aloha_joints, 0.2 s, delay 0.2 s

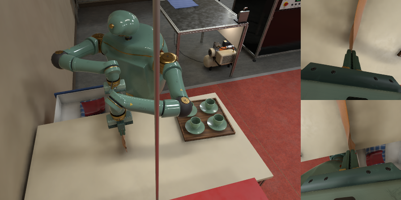R joints 112 3 -88 112 134 -107 99, 338 53 960, 0 0 -100, 70 -72 0, 2. L joints 96 44 -72 104 138 -133 -27, 508 215 961, -1 0 -100, -71 70 1, 2. Torso joints 238. Base. Camera 968 669 1774, -61 -38 -69, -51 86 -2
[1.675, 0.767, -1.254, 1.810, 2.405, -2.313, -0.471, 0.02, 1.961, 0.048, -1.540, 1.956, 2.342, -1.874, 1.736, 0.02, 0.238, 0.000, 0.000, 0.000]

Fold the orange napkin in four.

[1.650, 0.739, -1.246, 1.782, 2.370, -2.301, -0.486, 0.05, 1.935, 0.078, -1.550, 1.966, 2.312, -1.871, 1.715, 0.00, 0.238, 0.000, 0.000, 0.000]
